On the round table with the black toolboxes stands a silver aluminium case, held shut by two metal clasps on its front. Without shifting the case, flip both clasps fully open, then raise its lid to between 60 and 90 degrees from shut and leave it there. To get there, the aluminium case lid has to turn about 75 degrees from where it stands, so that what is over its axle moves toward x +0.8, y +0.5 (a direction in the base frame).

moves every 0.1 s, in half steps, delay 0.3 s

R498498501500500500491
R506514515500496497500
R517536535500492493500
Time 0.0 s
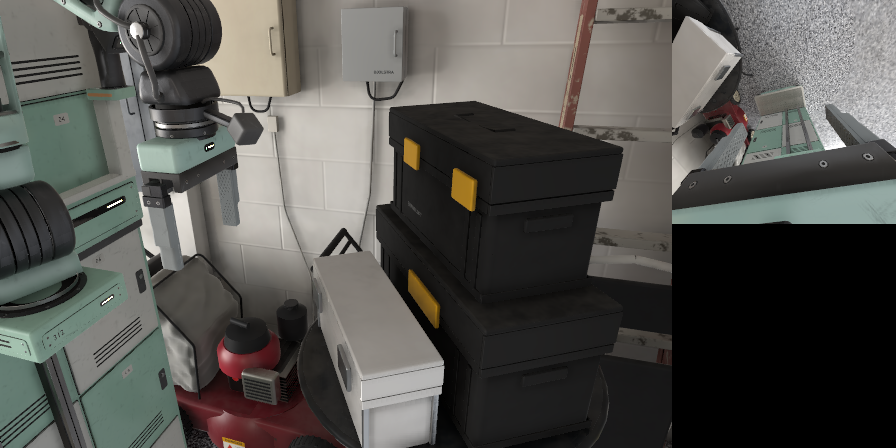C524 R463561378500600500467500406110e390470408

R528560554499486491500
R534572562499482491500
R537578567499482488500
R538580568501482487500
R537580567500482486500
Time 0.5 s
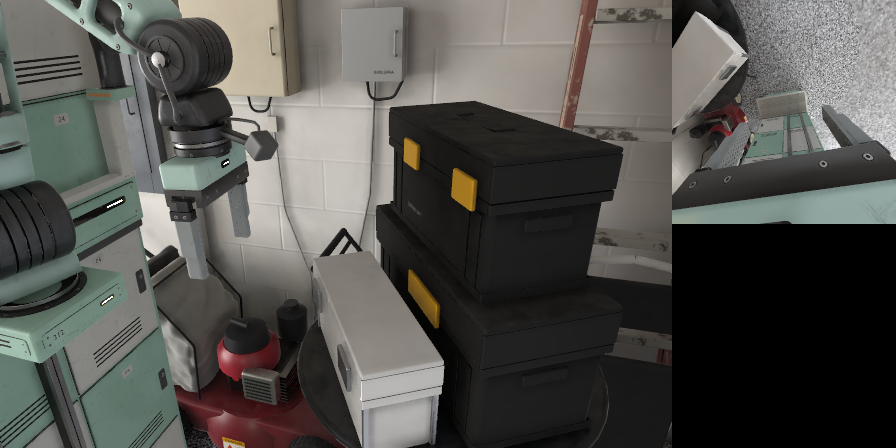C524 R467569385504600500473501404101e392470407

R539580566498480487500
R539580566498480487500
R539582566501480487500
R538582564501482487500
R538584561501482487500
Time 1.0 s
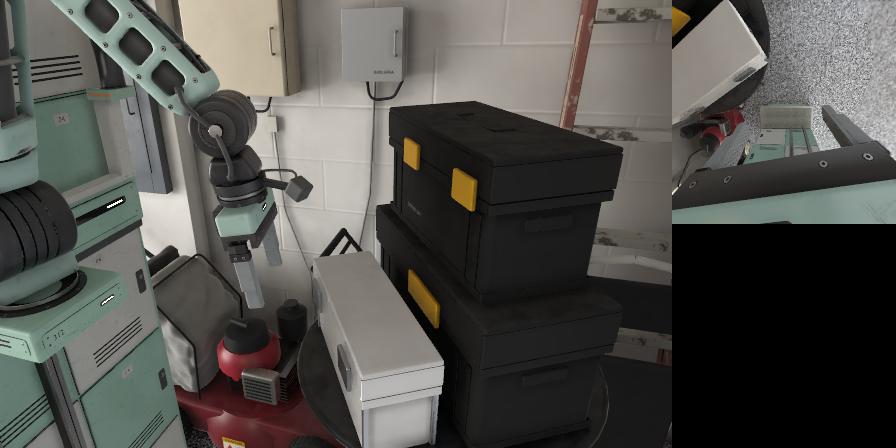C524 R477590402515599500490502401101e405472401

R538586561499480488500
R539586556498480487500
R540586553500482486500
R538586547501482487500
R534578535499484488500
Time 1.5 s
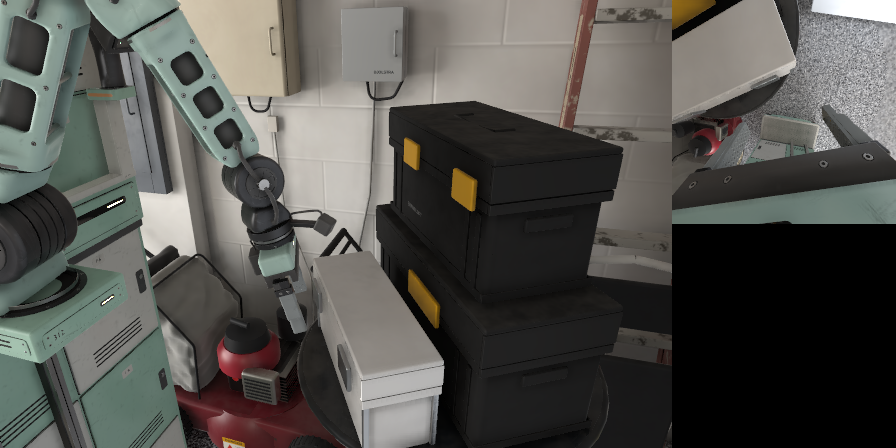C524 R487612417524597504507502400101e429480402

R529568524498486490500
R519546513499490491500
R509524506
hold
R498500501
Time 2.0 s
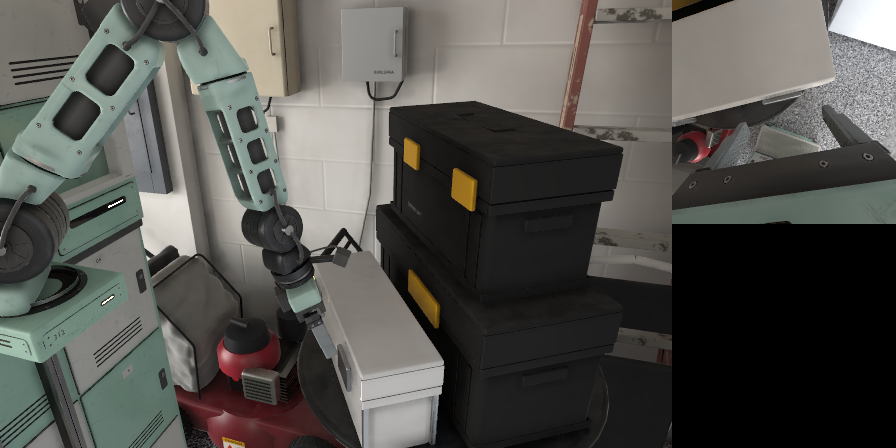C524 R495630426532595507520501402101e449494423

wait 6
R498496501
hold
hold
hold
R506522501
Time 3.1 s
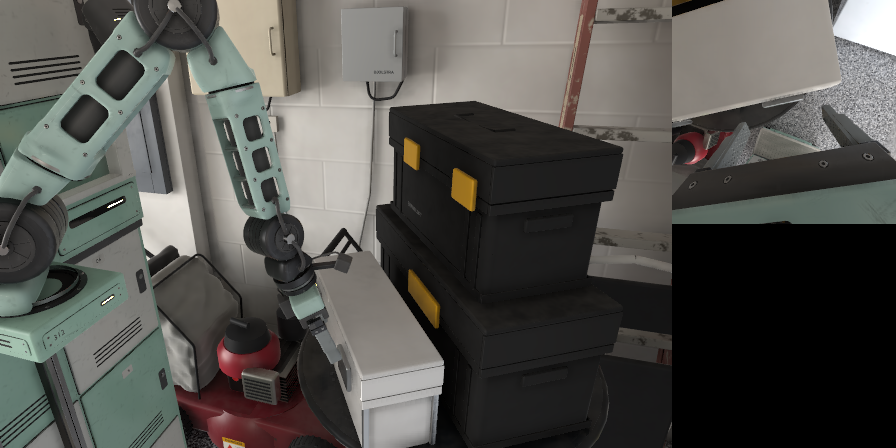C524 R496634427534594508522500403101e451497426

R514544502
R518558505
R519554506
R516550506
R512538504500502500500
R507520503
